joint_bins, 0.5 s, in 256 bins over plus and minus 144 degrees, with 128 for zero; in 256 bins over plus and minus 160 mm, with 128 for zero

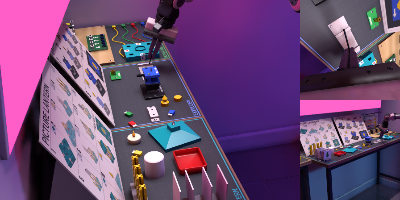R joints 76 90 -95 118 71 -69 -42, 737 -128 54, 39 -1 -92, 92 -4 39, 3. Torso joints 590. Camera 614 1486 763, 8 -87 -48, -100 -5 -7

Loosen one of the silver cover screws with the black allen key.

117 130 132 116 144 113 158 0 128
